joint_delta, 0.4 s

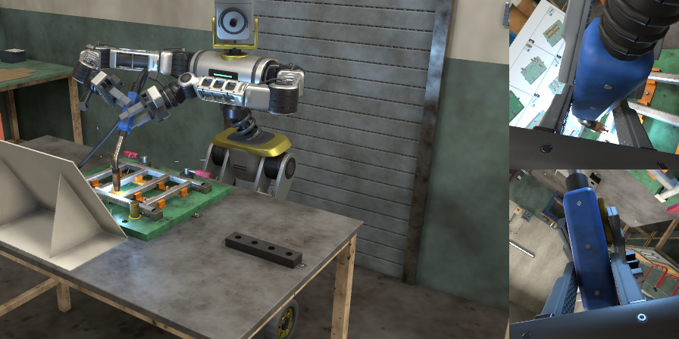R joints 100 53 -97 95 -23 48 61, 483 -74 282, 6 93 -35, -66 -22 -71, 37. L joints 93 28 -89 112 -139 51 11, 512 -60 245, 68 -57 -46, -67 -24 -70, 44. Torso joints 363. Base. Camera 1678 1086 726, -79 -49 -36, -53 85 2

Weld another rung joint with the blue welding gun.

R501499501505500492502490 L499506500506498500501498 B500500500
